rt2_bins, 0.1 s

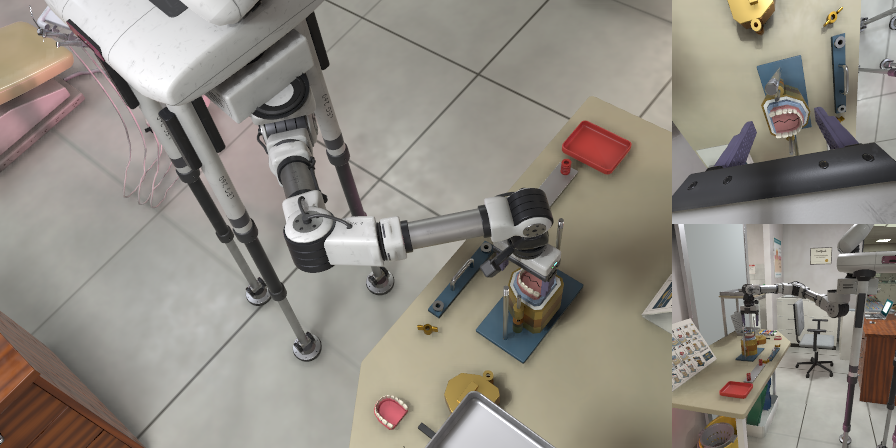R 782 106 1006, 0 -1 -100, -99 -12 0, 82. Base. Camera 1197 -423 2298, -50 23 -84, 65 74 -18

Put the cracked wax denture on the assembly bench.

0 126 135 128 128 128 128 65 128 128 128
